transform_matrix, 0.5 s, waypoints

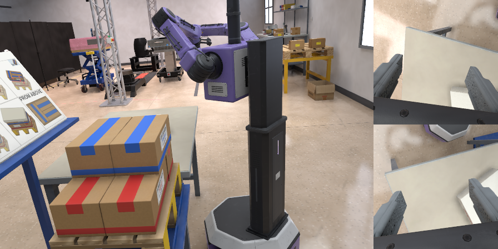R 548 -308 334, -24 30 -92, -57 73 39, 94. L 418 -140 333, 24 -31 -92, -56 73 -39, 94. Base. Camera -737 1226 565, 65 -69 -32, -75 -66 -9
right matrix: -0.788 -0.567 -0.239 0.548 -0.615 0.727 0.305 -0.308 0.001 0.388 -0.922 0.334; gripper: 0.094
left matrix: -0.794 -0.560 0.237 0.418 -0.607 0.732 -0.307 -0.140 -0.001 -0.388 -0.922 0.333; gripper: 0.094
base: 0.000 0.000 0.000

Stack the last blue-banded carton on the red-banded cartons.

right matrix: -0.796 -0.559 -0.233 0.548 -0.605 0.733 0.310 -0.308 -0.002 0.388 -0.922 0.334
left matrix: -0.789 -0.566 0.238 0.418 -0.614 0.728 -0.305 -0.140 -0.001 -0.387 -0.922 0.333
base: 0.006 0.000 0.059
